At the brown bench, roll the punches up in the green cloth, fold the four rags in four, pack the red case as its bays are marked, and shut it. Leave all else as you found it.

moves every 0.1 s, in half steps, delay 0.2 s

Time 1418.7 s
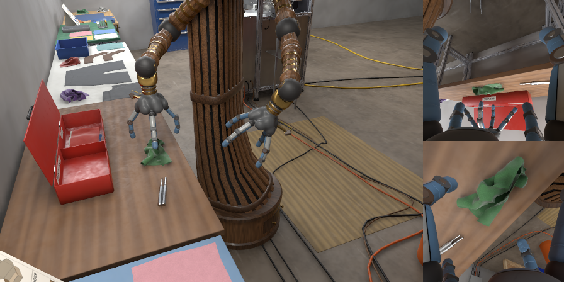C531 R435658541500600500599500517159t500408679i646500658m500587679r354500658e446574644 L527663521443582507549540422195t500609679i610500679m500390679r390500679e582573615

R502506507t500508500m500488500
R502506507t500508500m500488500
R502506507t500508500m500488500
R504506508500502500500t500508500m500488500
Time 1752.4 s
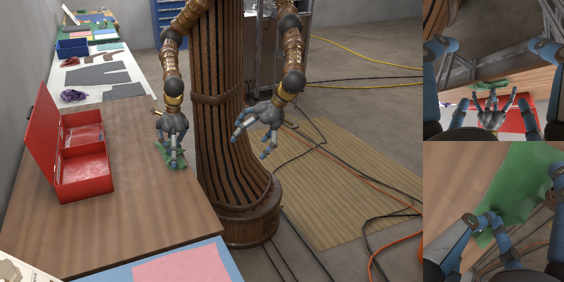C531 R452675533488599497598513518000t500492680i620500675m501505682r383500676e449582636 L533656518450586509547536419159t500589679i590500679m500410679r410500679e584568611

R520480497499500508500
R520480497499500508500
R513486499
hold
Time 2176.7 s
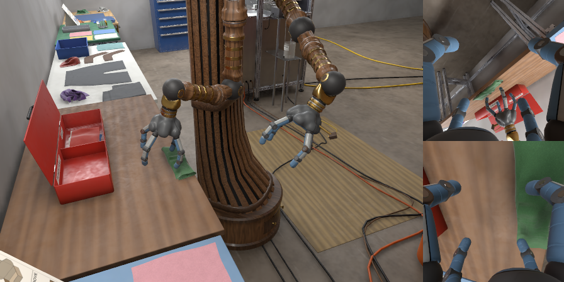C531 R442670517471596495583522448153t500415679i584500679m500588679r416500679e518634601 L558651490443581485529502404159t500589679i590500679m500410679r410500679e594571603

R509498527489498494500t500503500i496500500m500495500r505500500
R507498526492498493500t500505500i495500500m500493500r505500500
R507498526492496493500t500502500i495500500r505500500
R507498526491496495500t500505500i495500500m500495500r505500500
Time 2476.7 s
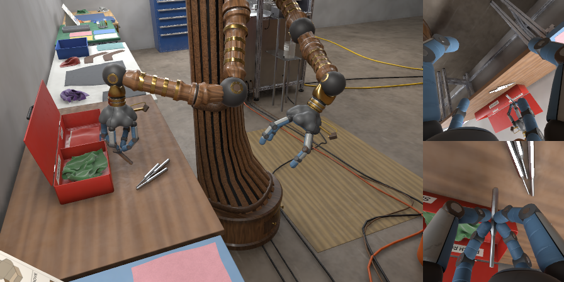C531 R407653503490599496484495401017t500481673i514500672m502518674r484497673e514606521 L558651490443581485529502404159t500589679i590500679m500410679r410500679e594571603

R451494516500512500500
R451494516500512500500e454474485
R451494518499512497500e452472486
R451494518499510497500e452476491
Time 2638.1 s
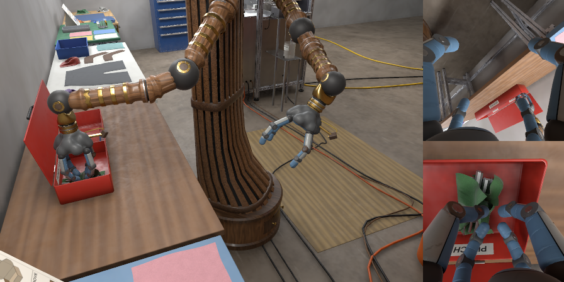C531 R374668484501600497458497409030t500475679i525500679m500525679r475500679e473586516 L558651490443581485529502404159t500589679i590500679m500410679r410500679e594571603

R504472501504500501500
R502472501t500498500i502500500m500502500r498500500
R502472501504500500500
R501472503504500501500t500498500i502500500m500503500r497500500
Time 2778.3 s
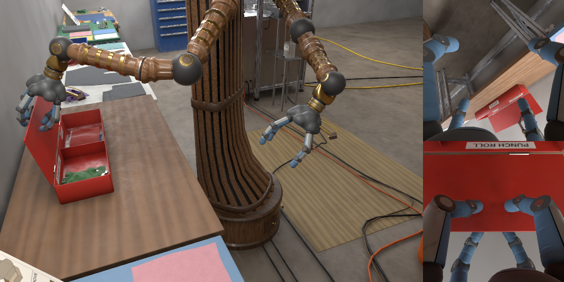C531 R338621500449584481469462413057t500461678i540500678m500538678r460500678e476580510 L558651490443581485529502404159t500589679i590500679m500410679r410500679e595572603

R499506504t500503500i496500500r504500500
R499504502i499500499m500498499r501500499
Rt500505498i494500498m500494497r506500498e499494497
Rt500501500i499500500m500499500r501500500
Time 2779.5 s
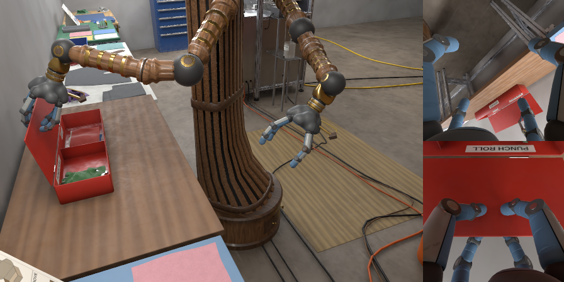C531 R339622500449584481469462413040t500470678i531500678m500530678r468500678e478581509 L558651490443581485529502404159t500589679i590500679m500410679r410500679e594571603

R519496511t500501500i501500500m501499500r501500500
R519498511i499500500r503500500
R520498510
R521498512t500502499i497500499m501496498r503500499
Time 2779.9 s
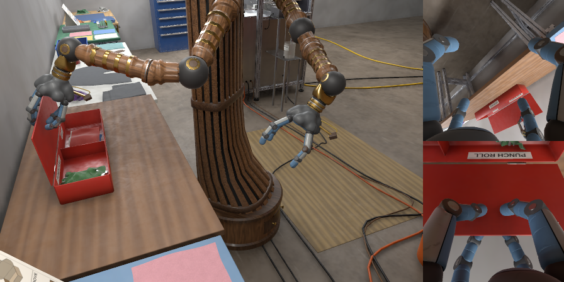C531 R344621502449584481469462413039t500471679i530500678m499530679r468500678e482583509 L558651490443581485529502404159t500589679i590500679m500410679r410500679e594571603

R522500510t500501500i499500500m500499500r502500500
R522500510t500503499i497500499m500496498r504500498
R519500511t500505498i494500497m500492497r508500497e517504496
R512500509t500499500i500500501m500500501r501500500
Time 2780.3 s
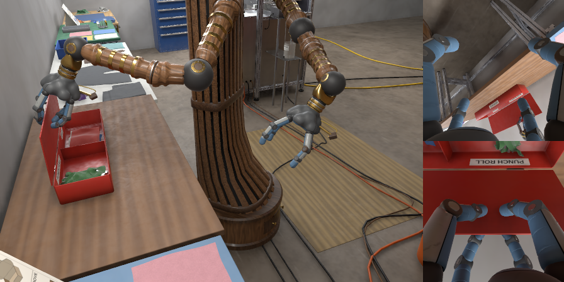C531 R349621504449584481469462413037t500472678i529500678m500529678r471500679e486585509 L558651490443581485529502404159t500589679i590500679m500410679r410500679e594571603

Rt500498501
Rm500504502r496500502
Rr498500501
hold
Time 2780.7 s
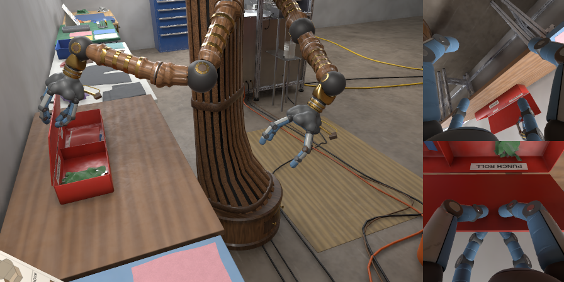C531 R352622505449584481469462413035t500473678i527500678m500527679r474500678e488586509 L558651490443581485529502404159t500589679i590500679m500410679r410500679e595572603

hold
R508500507
R517502511i499501500m500499500
R523504513t500503499i495500498m500494498r505500498
R524504511t500506497i490500495m500490495r509500496
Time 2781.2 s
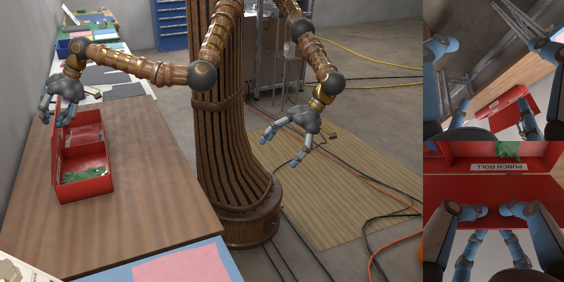C531 R352622505449584481469462413037t500472679i528500679m500528679r472500679e489586509 L558651490443581485529502404159t500589679i590500679m500410679r410500679e595572603

R522504510t500507497i489500495m500490495r510500496
R521506512t500502499i496500498m500497499r503500499
R521506512t500501500i498501500m500499500r501500500
R521508512t500499501i501501501m500502501r498500501
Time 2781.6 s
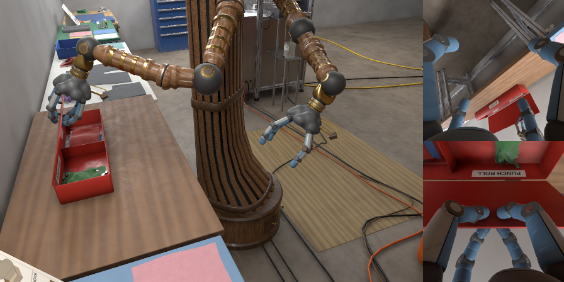C531 R358623507449584481469462413023t500477676i521499676m500520675r479500676e493589509 L558651490443581485529502404159t500589679i590500679m500410679r410500679e595572603

R522508510t500502500i496501499m500497499r502500499
R520510510499500502500t500501500i498501499m500499500r501500500
R519512511499500504500i499501500m500500501r500500501
R520514510496500505500
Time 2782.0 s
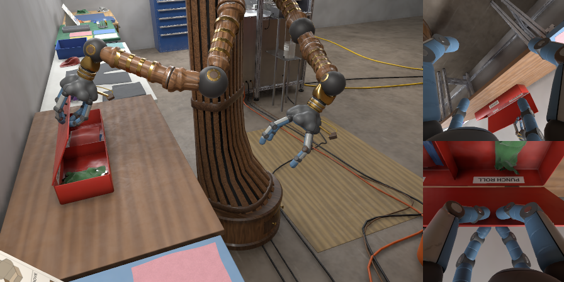C531 R363625509449584481469462413022t500478677i521499676m500519675r480500676e498593511 L558651490443581485529502404159t500589679i590500679m500410679r410500679e594572603

R519514511496500505500t500499501i501501501m500502501r498500501e533518510
R518514509497500507500
R516514508497500507500
R515516510498500506500i499501500
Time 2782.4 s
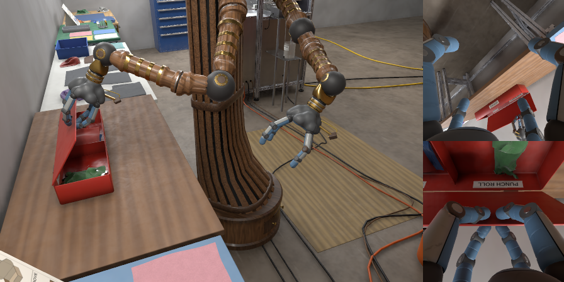C531 R367628510446582480471459414022t500478677i521499677m500519676r480500676e504597513 L558651490443581485529502404159t500589679i590500679m500410679r410500679e594572603

R515516510498500506500i500501500m500501501r499500501
R515518510497500507500t500498501i502501501m500504502r497500502
R515518510497500507500t500497501i504501501m500505502r496500502
R515520510498502506500i504501501
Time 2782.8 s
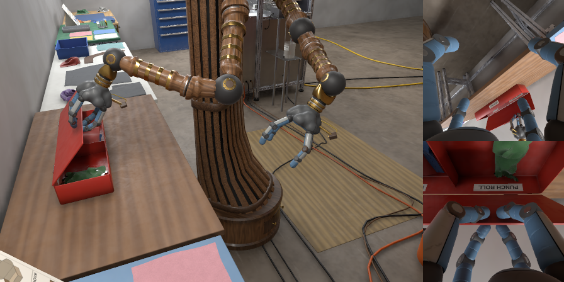C531 R371631512442578478473456414024t500477678i522499677m500520677r479500677e512603518 L558651490443581485529502404159t500589679i590500679m500410679r410500679e594571603

R514518507497500507500
R514518507497500507500t500499500i502501500m500502500r498500500
R514520509496500505500i501502500e530514518
R512520509496500505500i500502500r499500500
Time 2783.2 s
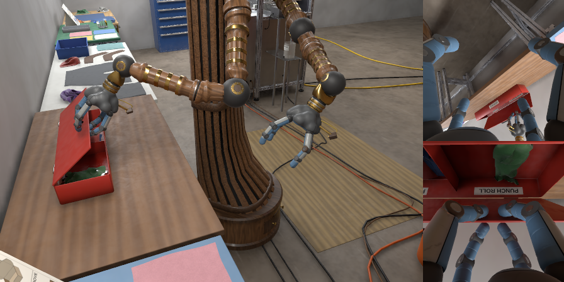C531 R374635513437574477475453415032t500473679i526499679m500525679r475500679e519608523 L558651490443581485529502404159t500589679i590500679m500410679r410500679e594571603

R512520509497500507500t500501499
R511520506497500507500i498502500
R511522506498500506500t500502500
R510520508498500506500t500503499i495501498m500497499r503500499
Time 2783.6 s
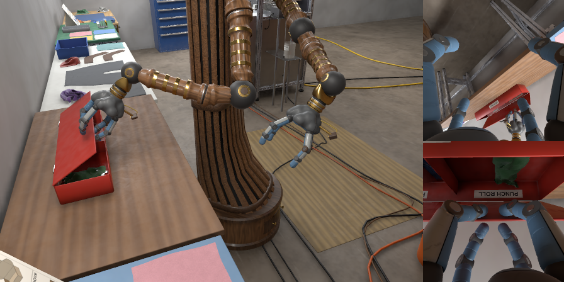C531 R377640514434571476478450416034t500472679i528500679m500526678r474500679e525612529 L558651490443581485529502404159t500589679i590500679m500410679r410500679e594571603

R504512506t500506498i491500496m500493497r508500497
R501502503499500502500t500506497r507500497
R499498504i493500497r504500498
Rt500502499i497501498m500500501r499500500
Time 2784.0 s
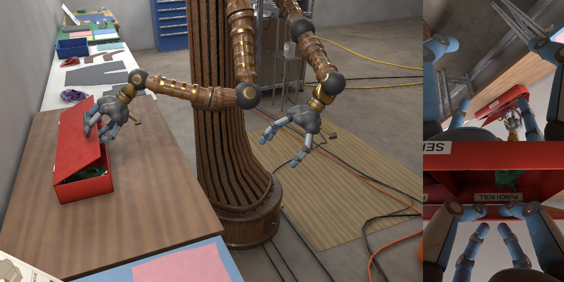C531 R379644515431567474480448417031t500473679i526500679m500524677r477500678e530615533 L558651490443581485529502404159t500589679i590500679m500410679r410500679e594571603

Rt500501500i499501500
R502502505t500500501i500501500m500501500r499500500
R506508507t500499500i501500500m500500499
R506512507501500498500r501500500
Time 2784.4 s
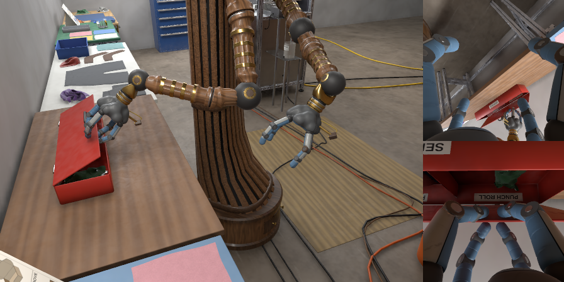C531 R379644515430567475480448417026t500475678i525499678m500521677r479500676e530615534 L558651490443581485529502404159t500589679i590500679m500410679r410500679e594571603

R507510505
R507510505t500502499
R507510505501500498500i498501500
R507510505i498501499e506498496
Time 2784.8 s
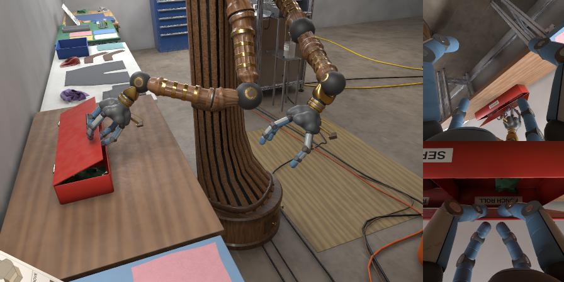C531 R381647515431568475479448417029t500473679i526498679m500521676r480500676e531616535 L558651490443581485529502404159t500589679i590500679m500410679r410500679e594571603

R507510505t500503499e508498496
R507508505i498501499e506498500
R506508507t500503498i498501499e506500500
R506508507t500503498e506500500
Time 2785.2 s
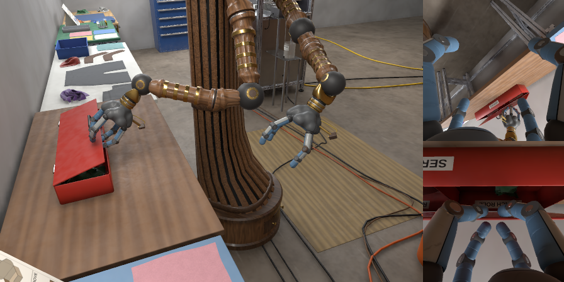C531 R382650516431568475479448417028t500473679i525499678m500521676r480500676e533616535 L558651490443581485529502404159t500589679i590500679m500410679r410500679e594572603

R504506506m500501500r499500500e506500502
R505504504t500502499e504498501
R505506504e504498500
R502504505e503498499
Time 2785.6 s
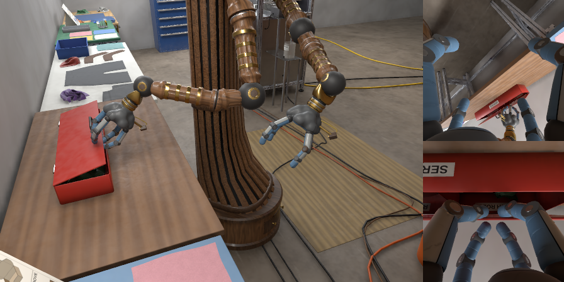C531 R383652516431568475479448417027t500474678i525499678m500521676r480500676e534617537 L558651490443581485529502404159t500589679i590500679m500410679r410500679e594571603

R502502505t500501499i500501500e503500499
R502502505e504500500
R505502504e504498500
R505502504i500500499e505498498
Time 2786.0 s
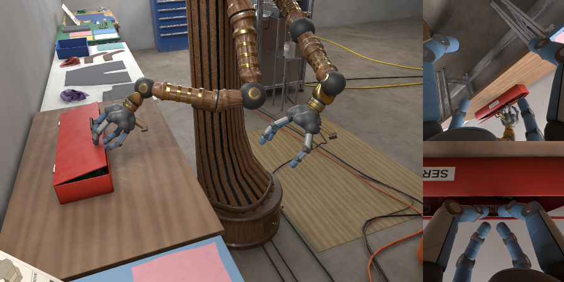C531 R384654517431568475479448417028t500474678i525499678m500522676r479500676e535617537 L558651490443581485529502404159t500589679i590500679m500410679r410500679e594571603

R506500507t500500499i501500499m500501500r499500500e505498498
R506498507
R505496504
R505498504t500501500
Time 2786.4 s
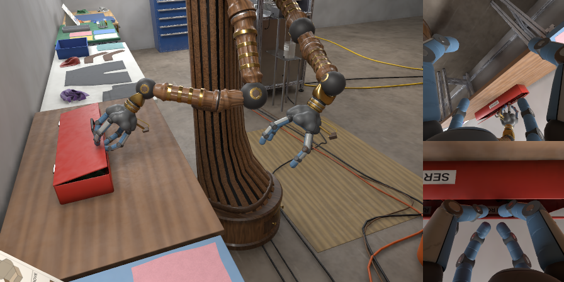C531 R385654517431568475479448417030t500473678i527499678m500522676r479500676e537617538 L558651490443581485529502404159t500589679i590500679m500410679r410500679e594571603

R504500506t500502500i499500500
R502500505
R503500503i498501500
R503500503
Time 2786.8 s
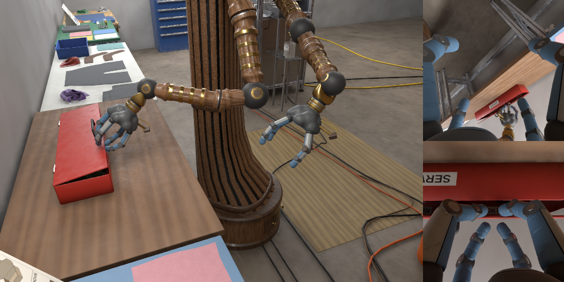C531 R386655517431568475479448417031t500472678i528499678m500522676r478500676e538617538 L558651490443581485529502404159t500589679i590500679m500410679r410500679e594571603

R503500503t500503499
R502500505
R502500505i497501499
R500500504
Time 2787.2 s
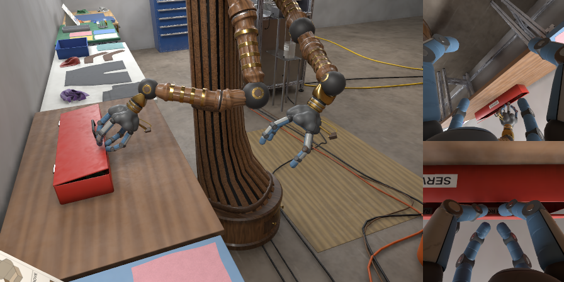C531 R387655518431568475479449417031t500472679i527498679m500522676r478500676e539617538 L558651490443581485529502404159t500589679i590500679m500410679r410500679e594571603

R501502503
R503502503t500502498i497502498
Ri497502498
R505500504i497502498
